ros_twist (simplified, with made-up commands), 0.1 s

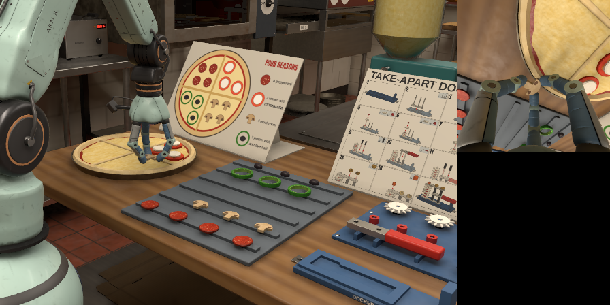R 402 135 61, 0 0 -100, 100 5 0, 25, tips 0 -21 146, 17 10 145, -18 11 145. Base. Camera -391 -812 500, 71 62 -33, 67 -74 3

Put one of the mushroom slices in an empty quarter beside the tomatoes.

twist: {linear: {x: 0.075, y: 0.208, z: -0.003}, angular: {x: 0.03, y: 0.02, z: 0.07}}
gripper: {position: 0.011}
thumb: {thumb_x: 0.000, thumb_y: 0.000, thumb_z: 0.000}
index: {index_x: 0.000, index_y: 0.000, index_z: 0.000}
middle: {middle_x: 0.000, middle_y: 0.000, middle_z: 0.000}
cmd_vel: {linear: {x: 0.000, y: 0.000}, angular: {z: 0.00}}
